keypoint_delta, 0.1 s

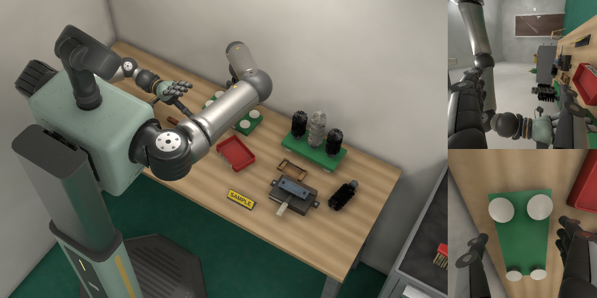R 19 1648 1359, 0 100 -1, -61 -1 -79, 121, tips 0 -71 145, 23 69 147, 0 68 147, -23 68 147. L -156 1479 1254, 72 -18 -67, 18 98 -6, 126, tips 0 76 145, 23 -74 147, 0 -74 147, -23 -74 147. Base. Camera 1696, -2 81 58, 100 3 0

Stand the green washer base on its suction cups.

R499514501496500493506500506t500508502i500497501m500496501r500498501 L500500500t500499501i500500500m500500500r500499500 B500500500
